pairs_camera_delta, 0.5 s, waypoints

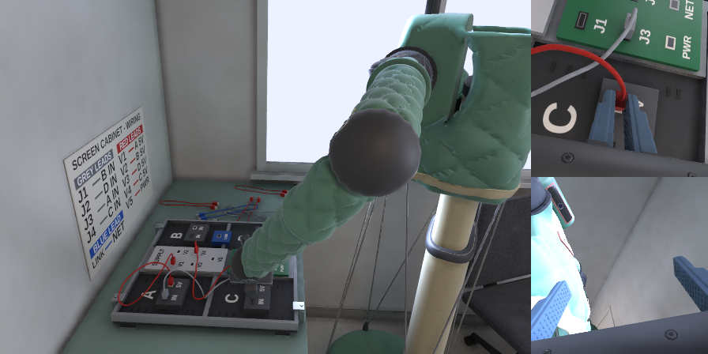R 395 -153 1520, -39 -66 -65, -79 -13 61, 110. L -34 301 1094, 3 45 89, 100 3 -5, 11. Base. Camera 1664, 1 -91 -41

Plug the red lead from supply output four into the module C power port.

R: position x=-1 y=+0 z=+0 rotation rx=-0.1 ry=+0.0 rz=+0.0 | L: position x=+1 y=+8 z=+4 rotation rx=+0.0 ry=-0.1 rz=+0.1 grip=-11 | base forward=+0 left=+0 turn_left=+0.0
